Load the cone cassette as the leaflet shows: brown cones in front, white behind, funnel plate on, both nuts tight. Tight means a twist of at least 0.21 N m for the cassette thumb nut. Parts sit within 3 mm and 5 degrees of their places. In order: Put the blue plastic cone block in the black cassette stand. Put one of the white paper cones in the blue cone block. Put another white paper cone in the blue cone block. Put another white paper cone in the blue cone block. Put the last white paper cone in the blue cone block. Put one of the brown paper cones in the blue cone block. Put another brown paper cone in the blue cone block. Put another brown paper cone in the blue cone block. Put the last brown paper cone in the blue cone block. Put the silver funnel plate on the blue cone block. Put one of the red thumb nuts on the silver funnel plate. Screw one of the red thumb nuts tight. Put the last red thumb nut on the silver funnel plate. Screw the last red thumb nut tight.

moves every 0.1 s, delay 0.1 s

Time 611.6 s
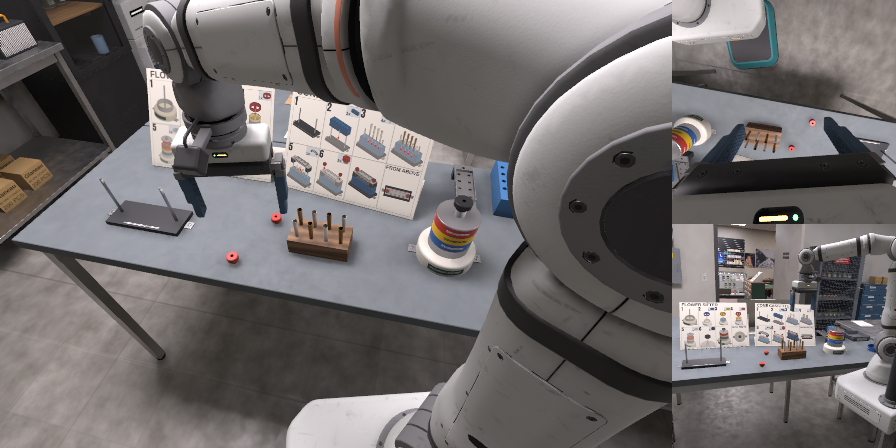C547 R469583341500600501400500493110e534512276

hold
B504500496
B513500485
B525499469
R501501504 B534499454
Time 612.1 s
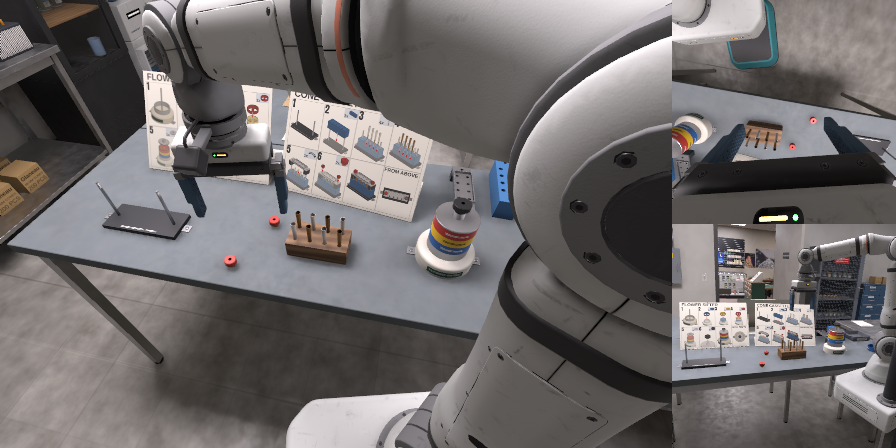C547 R469583341500600501400500493110e535512276

B539499446
R500500500 B537499441
B530499445
B518498458
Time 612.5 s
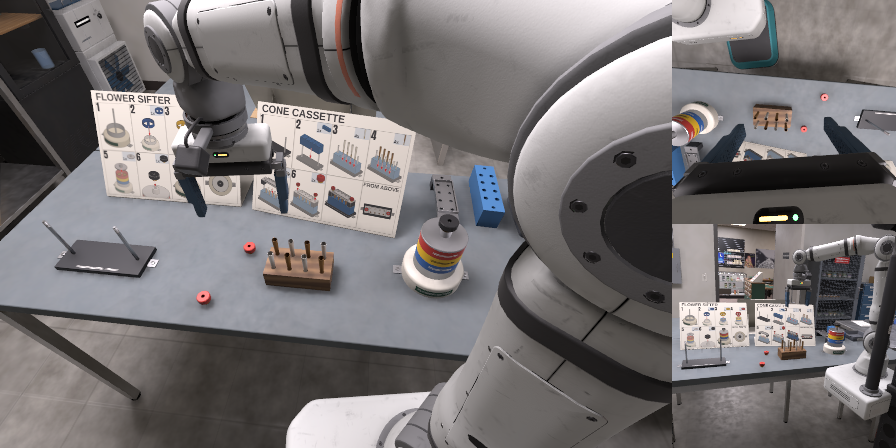C547 R470583341500600501400500493110e534512275

hold
hold
R500499498
hold
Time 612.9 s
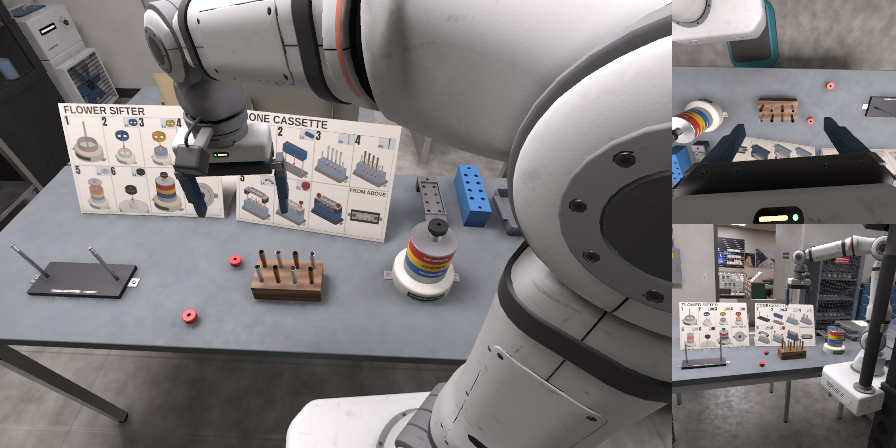C547 R469583341500600501400500493110e534512276

hold
hold
hold
R500493500 B500500500
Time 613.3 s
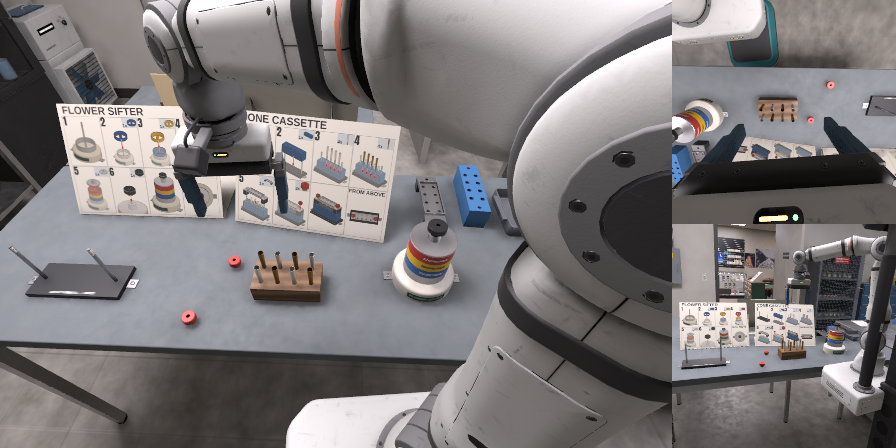C547 R469583341500600501400500493110e534512276

R502489502500500500468
R509492506
R518499511500501500500
R528508520
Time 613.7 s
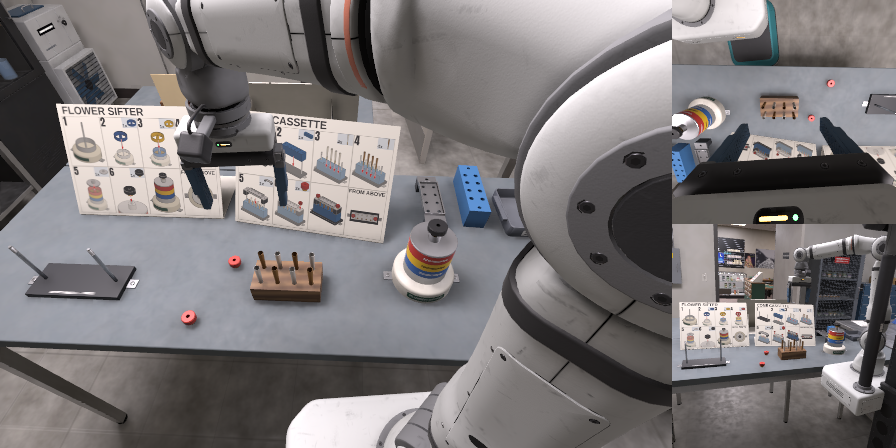C547 R473580343500600501400500494090e535512275

R536515526500501500500
R541520528500502500500
R543520529
R543520529
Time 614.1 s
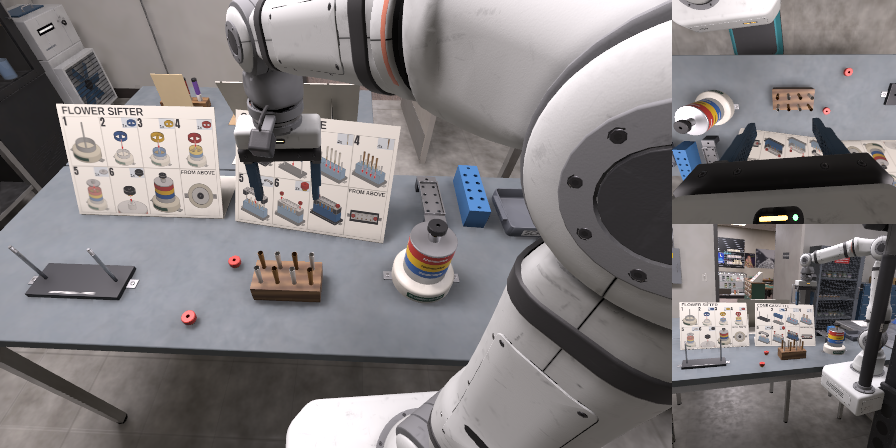C547 R489588355499600501400499496078e536512276

R543521529500501499500
R542521529500502499500
R542521530
R543521529501502499500
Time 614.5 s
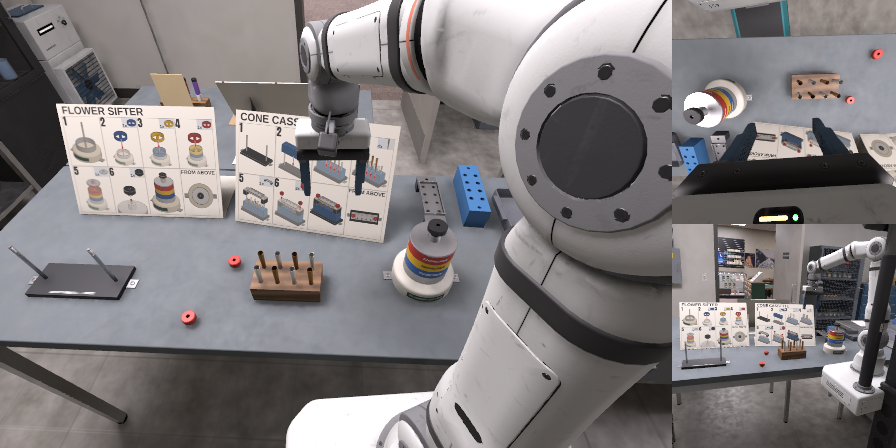C547 R507596367499600500400499498078e536512283

R543520529
R543520529
R543521530500501500500
R543521530500502500500
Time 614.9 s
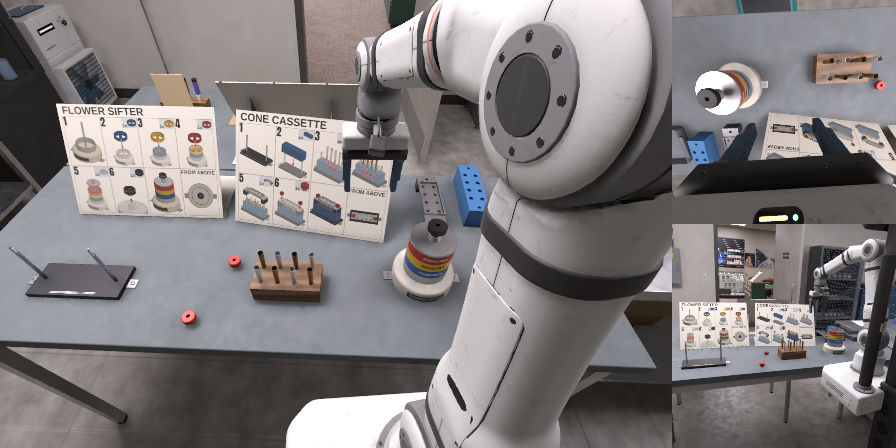C547 R525605379499600500400499500078e537514293

R543521530
R542520529501502499500
R542520529
R543521530
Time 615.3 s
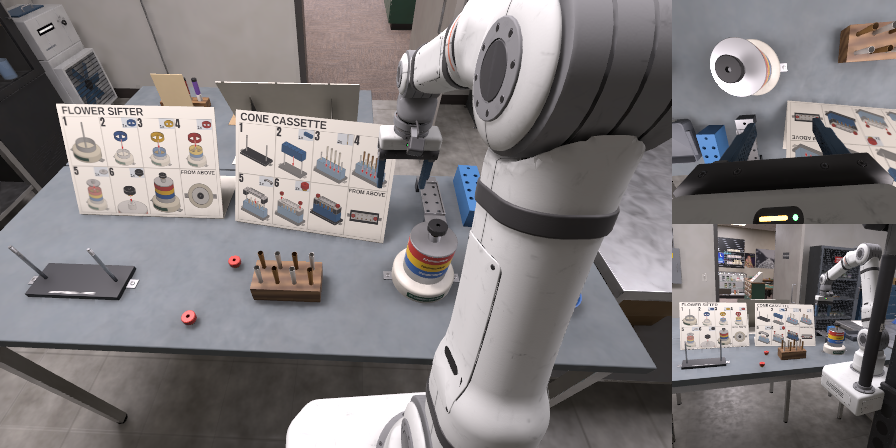C547 R542613392500600501400500502078e541518307

R543521530500501499500
R542521530500502499500
R542521530
R542521529501502500500
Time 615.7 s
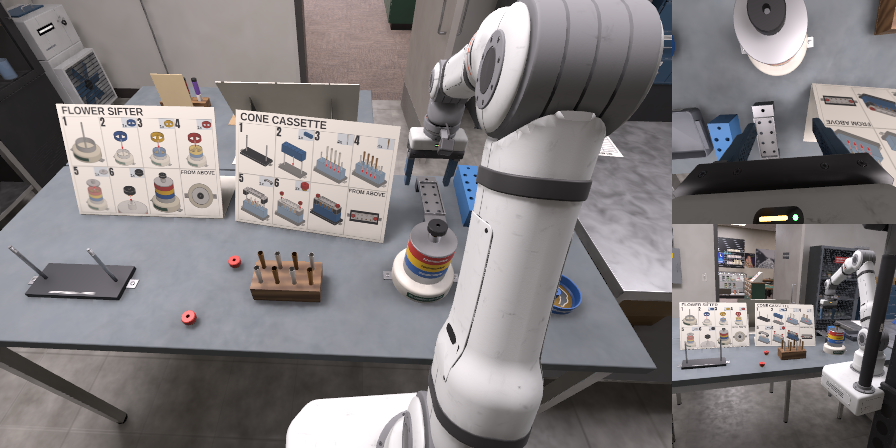C547 R560622404500600500400500504078e548525321

R543520529
R543520529
R542521530500501499500
R542521530500502499500
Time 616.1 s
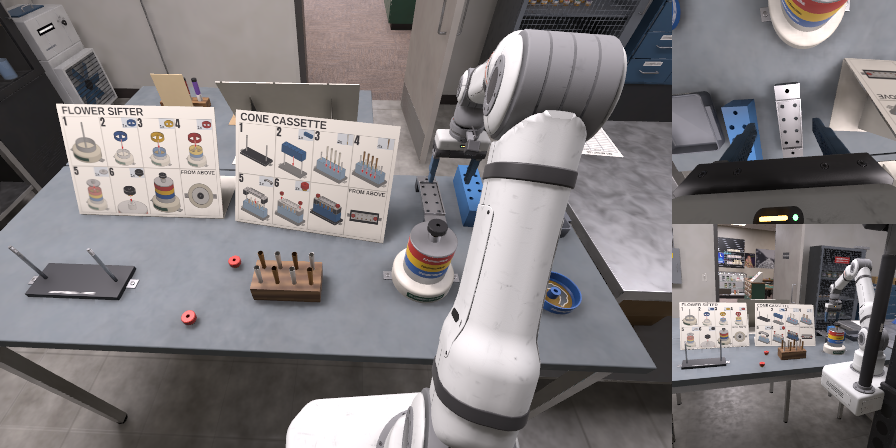C547 R578631417500600500400500506078e557536334

R542521529
R542520528501502500500
R540520528
R533518524
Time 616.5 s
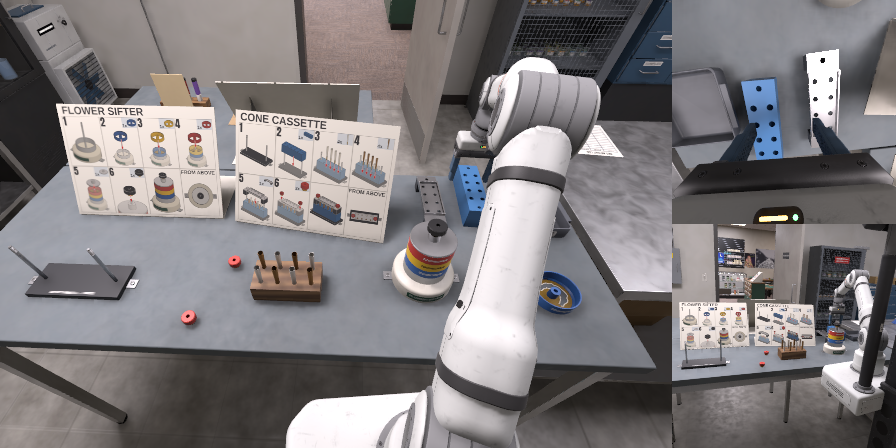C547 R596639429500600500400500509078e567551346

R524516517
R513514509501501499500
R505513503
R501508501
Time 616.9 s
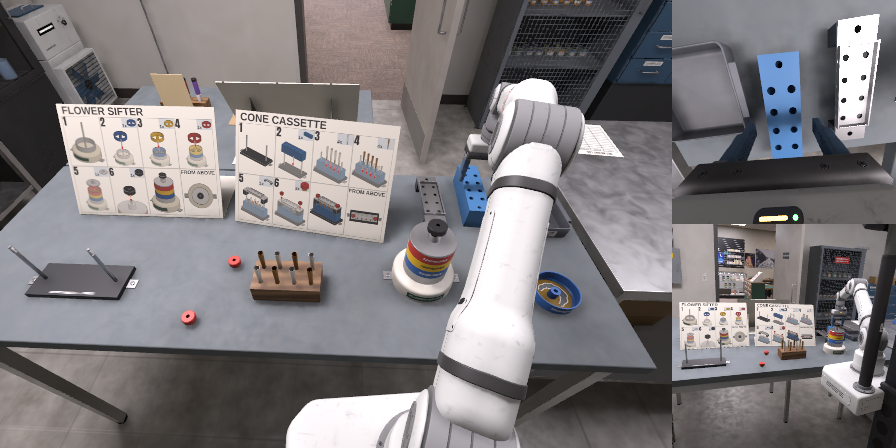C547 R603646434500600501400500510078e571560350

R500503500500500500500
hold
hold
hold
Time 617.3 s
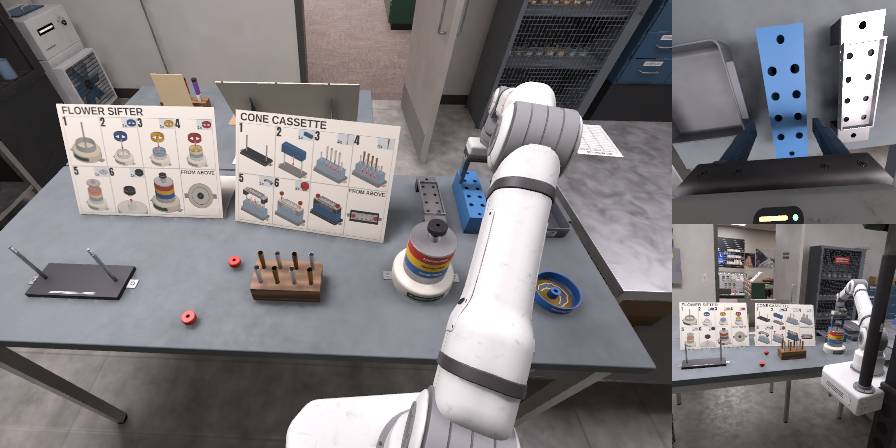C547 R603646434500600501400500510078e571560351

hold
R499493499
R499488498
R496487490500499500500
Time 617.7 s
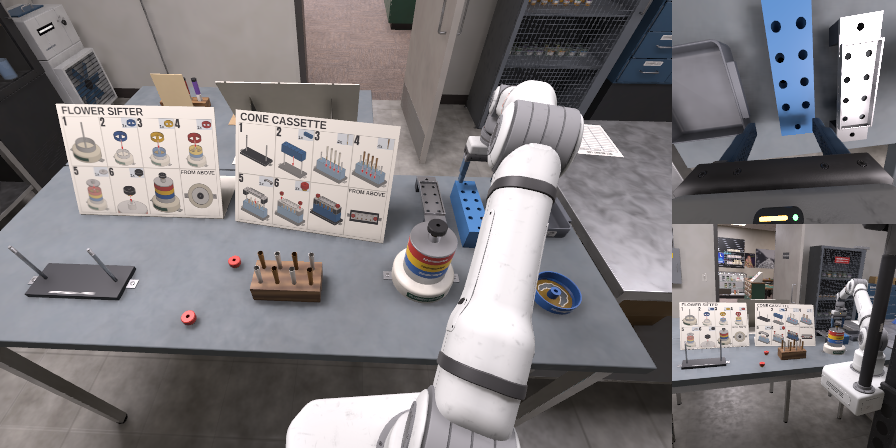C547 R602644433500600501400500510078e571559350

R493492481
R492498477500499500500
R492503477500499500500
R495509486
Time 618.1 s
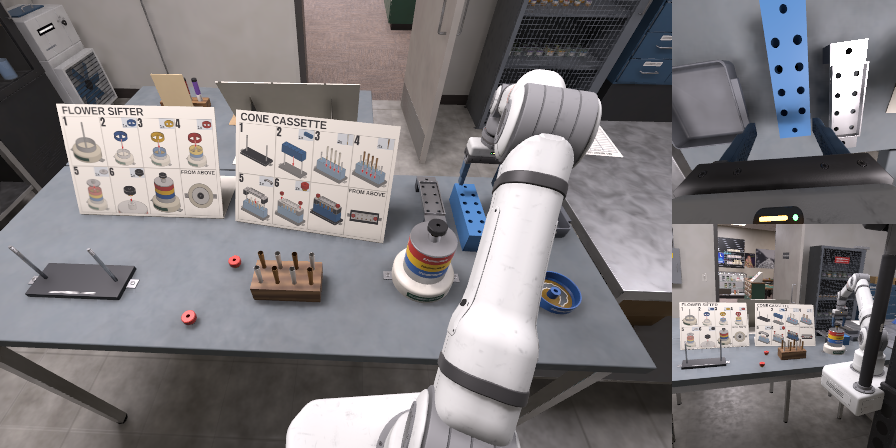C547 R599643425500600501400500508078e569550344

R497511494
R499509499
hold
hold
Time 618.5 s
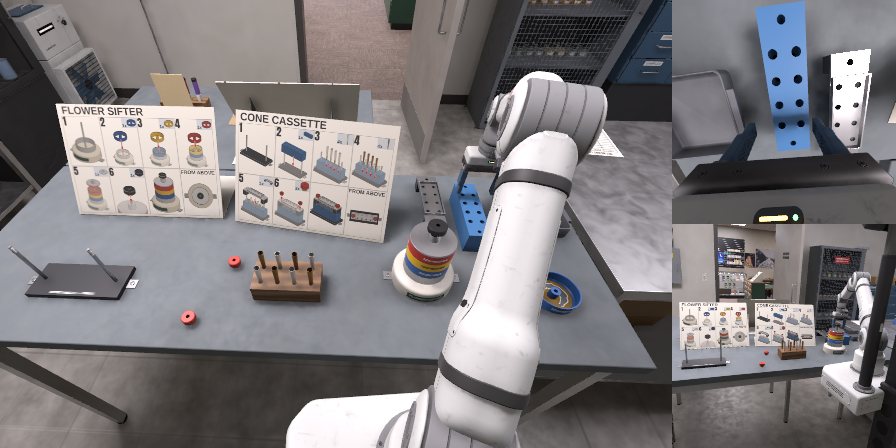C547 R599646423500600500400500508078e568550344

hold
R500493500
R500488498
R497488489500499500500
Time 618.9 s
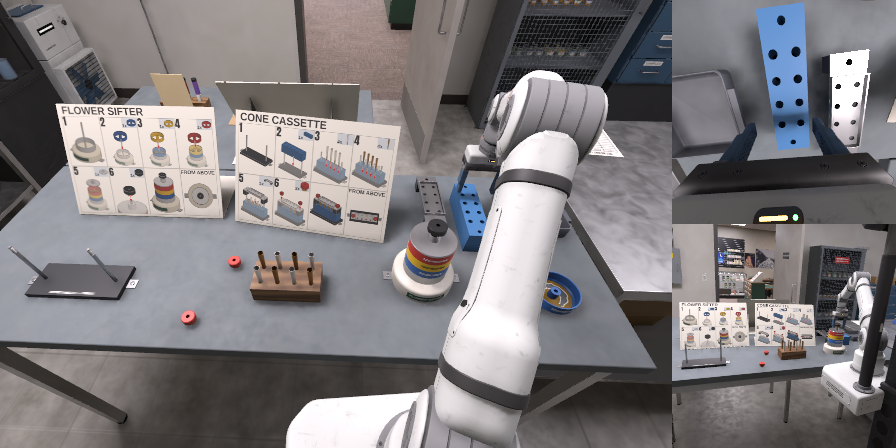C547 R599644423500600501400500508078e568549343

R494493480
R492498475500498500500
R492504476
R495510485
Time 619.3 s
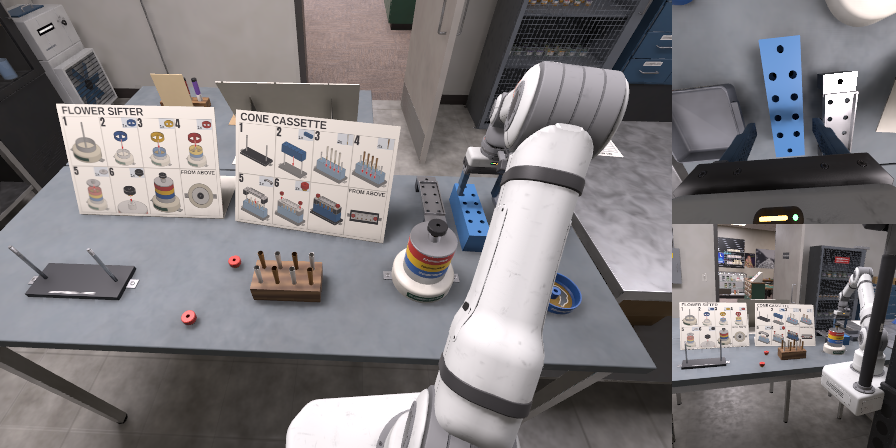C547 R596643413500600501400500505078e566542337

R498512494
R499508499
R500503500
hold
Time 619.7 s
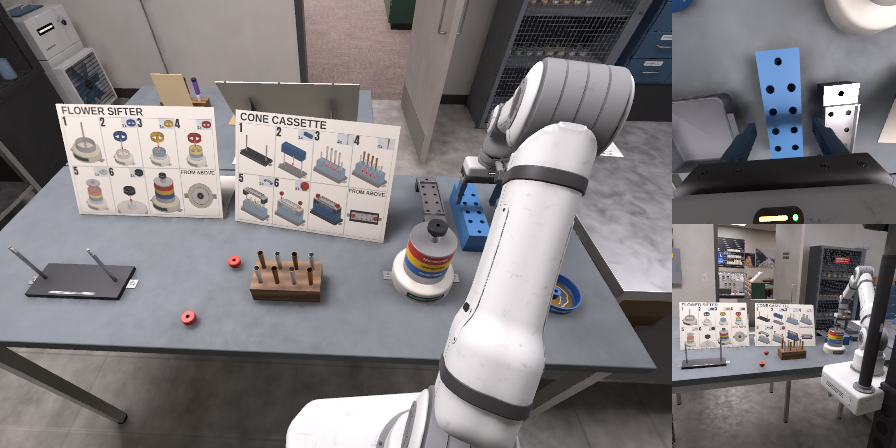C547 R595646413500600501400500505078e566542337

R500500500
R500501500
R500505500
R500512500
R500519500
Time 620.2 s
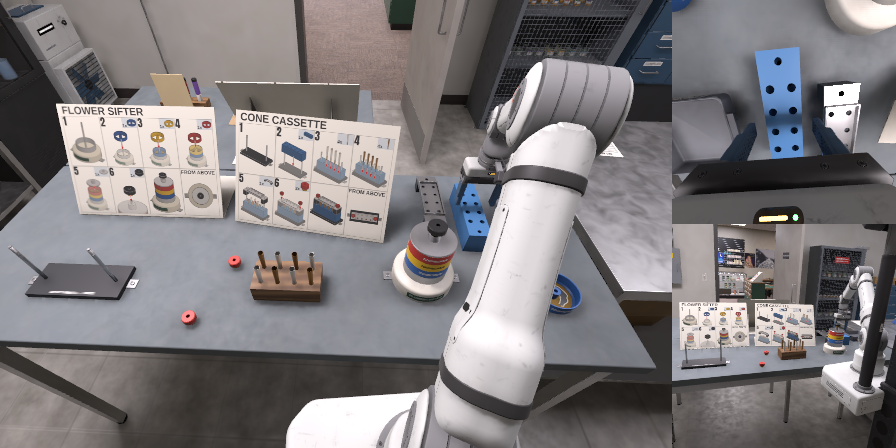C547 R595648413500600501400500505078e567543338

R500523500
R500520500
R500515500
R500508500
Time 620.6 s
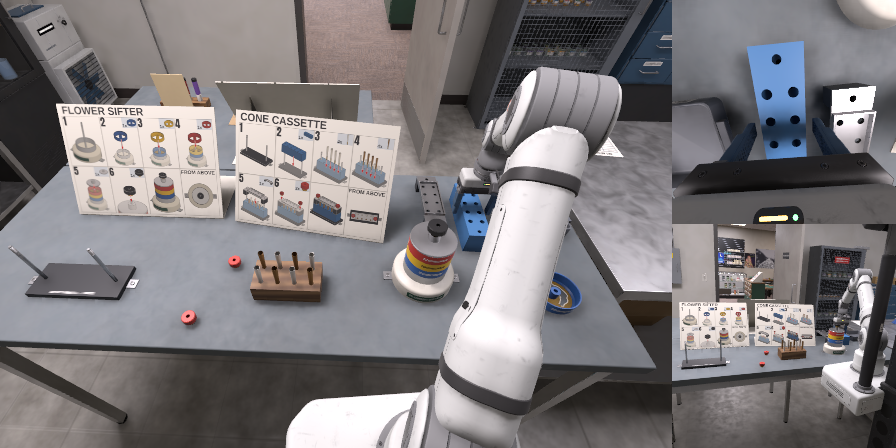C547 R595657413500600500400500505078e568546341

hold
hold
R500499499500500500465
hold
